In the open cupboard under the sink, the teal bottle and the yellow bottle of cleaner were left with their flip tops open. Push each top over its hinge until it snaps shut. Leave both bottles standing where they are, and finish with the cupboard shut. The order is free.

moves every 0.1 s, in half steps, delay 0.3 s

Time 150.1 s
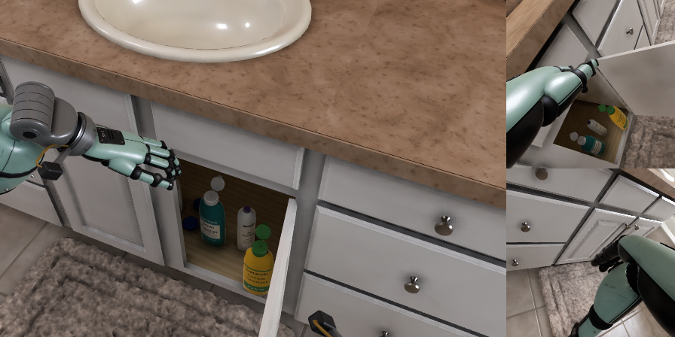C547 R555666305500600500592500538096t515488623i521606624m504606625r487607622e543616213 L456663386500600501408500461000t562402579i523409610m505395618r485394614e375672375

Lr500504498
L501514502501496497500
L506540509504488494500r500501499
L510566515507480491500
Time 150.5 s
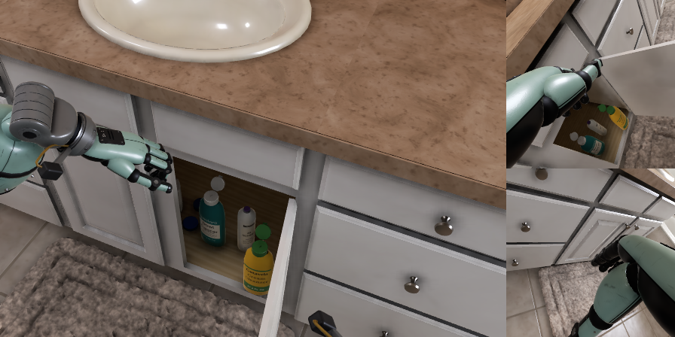C547 R555666305500600500592500538096t515488623i521606624m504606625r487607622e543616213 L456663386500600501408500461000t565404579i523420605m505415612r487420607e375672375

L515584522511474489500
L520594529513472489500
L521596532515470488500
L523596536515470488500
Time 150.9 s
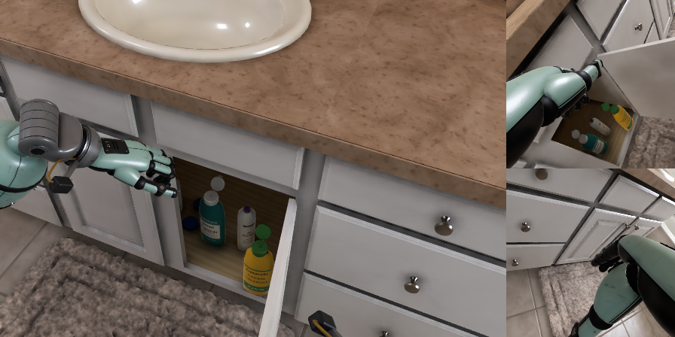C547 R555666305500600500592500538096t515488623i521606624m504606625r487607622e543616213 L458671388504600503412505453000t565405579i523420605m505416611r487422606e372678371

L523592541515472488500
L522592545515470488500e516534476
L524588549513470490500e528540483
L526588554514472492500
